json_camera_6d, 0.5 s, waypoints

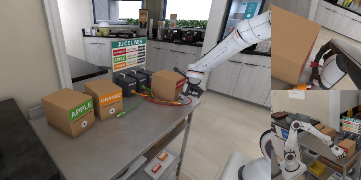R 325 55 998, -22 77 60, 70 -30 65, 3, tips 25 49 153, 29 82 157, 9 65 89, -15 61 79, -31 60 72. Base. Camera 504, 2 -90 -44
{"arm": {"position": [0.325, 0.055, 0.998], "rotation": [-0.674, -0.566, 0.475, 0.704, -0.296, 0.646], "gripper": 0.003, "thumb": [0.025, 0.049, 0.153], "index": [0.029, 0.082, 0.157], "middle": [0.009, 0.065, 0.089], "ring": [-0.015, 0.061, 0.079], "little": [-0.031, 0.060, 0.072]}, "base": [0.000, 0.000, 0.000]}

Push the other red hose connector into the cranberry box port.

{"arm": {"position": [0.333, 0.060, 0.989], "rotation": [-0.672, -0.573, 0.468, 0.705, -0.303, 0.642], "gripper": 0.000, "thumb": [0.028, 0.071, 0.143], "index": [0.030, 0.061, 0.144], "middle": [0.009, 0.064, 0.089], "ring": [-0.015, 0.062, 0.078], "little": [-0.031, 0.059, 0.071]}, "base": [0.000, 0.000, 0.001]}
